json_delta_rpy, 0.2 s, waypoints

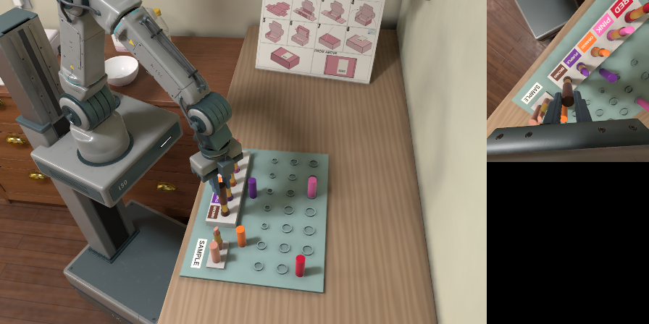R 496 -29 133, 0 0 -100, 34 94 0, 20. Camera 927 -548 912, -39 57 -72, 86 51 -6

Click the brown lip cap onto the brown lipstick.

{"arm": {"position": {"x": 0.0, "y": 0.1, "z": -12.6}, "grip": 0.00}}
